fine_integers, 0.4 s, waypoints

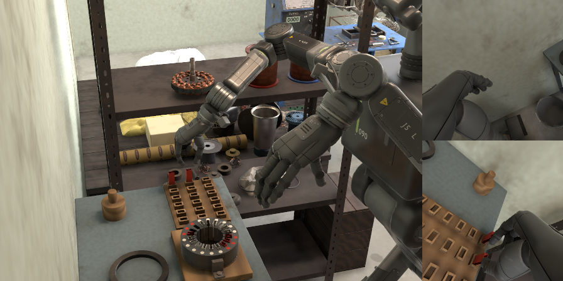R 408 -409 95, 0 0 -100, 99 -11 0, 13, tips 15 27 124, 15 67 125, 7 44 74, -10 40 66, -22 40 59. L 423 238 432, 0 0 -100, -100 0 0, 96, tips 15 12 123, 21 -106 124, 4 -106 125, -13 -107 122, -28 -104 102. Camera 806 901 964, -29 -81 -50, -94 34 0
40814,-40920,9535,-23352,-21000,-18,1331,1477,2715,12385,1475,6730,12536,650,4362,7419,-979,4005,6582,-2163,3953,5902,42257,23794,43205,-22215,22207,18,9600,1508,1199,12309,2107,-10568,12423,398,-10622,12529,-1253,-10688,12155,-2813,-10440,10220

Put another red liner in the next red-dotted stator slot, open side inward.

40505,-42224,8241,-23325,-21125,-110,1293,1499,2761,12392,1453,6709,12533,643,4375,7444,-984,4006,6567,-2159,3963,5878,42269,23803,43204,-22221,22216,25,9600,1508,1198,12309,2107,-10568,12423,399,-10622,12529,-1253,-10688,12155,-2813,-10440,10220
